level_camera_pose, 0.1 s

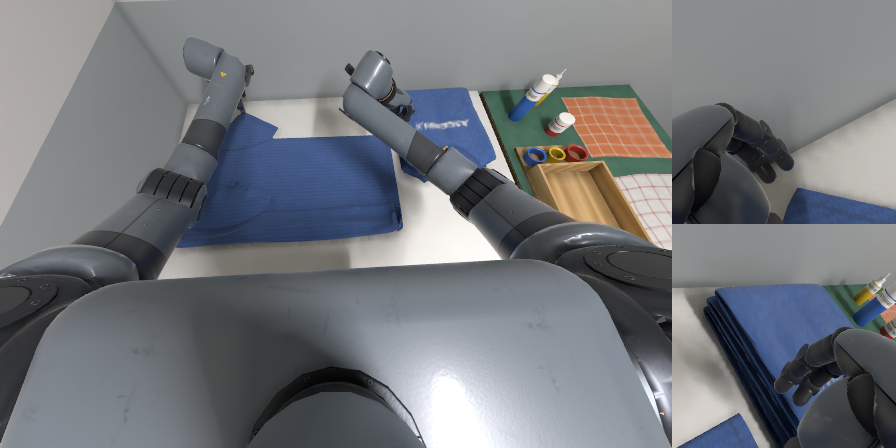R 160 532 554, 1 100 0, 85 -1 53, 59, tips 17 9 124, 27 84 125, 6 85 125, -16 84 121. L -310 534 639, 0 100 0, 26 0 -97, 56, tips 16 -10 124, 27 -83 125, 6 -83 125, -16 -84 121. Base. Head -3 69. Camera 630, 0 93 36, 100 0 0
R540633388501600500585499553059t500500500i500500500m500500500r500500500 L422634410500600500526500403056t500500500i500500500m500500500r500500500 B500500500 E500500

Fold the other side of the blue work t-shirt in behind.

R537635389502600501588498547059r500499500 L421637410500600501526501403056
